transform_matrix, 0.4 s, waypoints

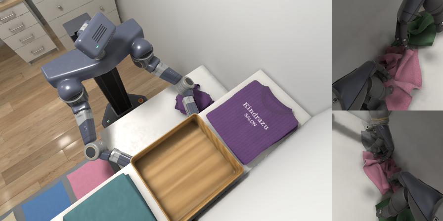R 679 -16 66, 2 2 -100, 64 76 3, 84, tips 15 -3 124, 21 96 126, 4 96 125, -13 97 122, -27 96 106. L 702 154 46, 5 -2 -100, -90 43 -6, 18, tips 15 -31 124, 21 -64 126, 4 -63 126, -13 -64 122, -28 -66 109. Base. Camera 738 -99 1286, -30 22 -93, 59 81 0
right matrix: -0.764 0.645 0.018 0.679 0.645 0.764 0.021 -0.016 0.000 0.028 -1.000 0.066; gripper: 0.084; thumb: 0.015 -0.003 0.124; index: 0.021 0.096 0.126; middle: 0.004 0.096 0.125; ring: -0.013 0.097 0.122; little: -0.027 0.096 0.106
left matrix: -0.430 -0.901 0.052 0.702 -0.903 0.430 -0.019 0.154 -0.006 -0.055 -0.998 0.046; gripper: 0.018; thumb: 0.015 -0.031 0.124; index: 0.021 -0.064 0.126; middle: 0.004 -0.063 0.126; ring: -0.013 -0.064 0.122; little: -0.028 -0.066 0.109
base: 0.000 0.000 0.000

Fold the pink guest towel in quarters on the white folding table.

right thumb: 0.015 -0.002 0.124; middle: 0.004 0.097 0.125; ring: -0.012 0.096 0.121; little: -0.028 0.097 0.106
left matrix: -0.459 -0.888 0.034 0.693 -0.889 0.458 -0.015 0.157 -0.002 -0.037 -0.999 0.056; gripper: 0.034; thumb: 0.015 -0.024 0.124; index: 0.021 -0.070 0.126; middle: 0.004 -0.070 0.125; ring: -0.013 -0.070 0.122; little: -0.028 -0.072 0.109
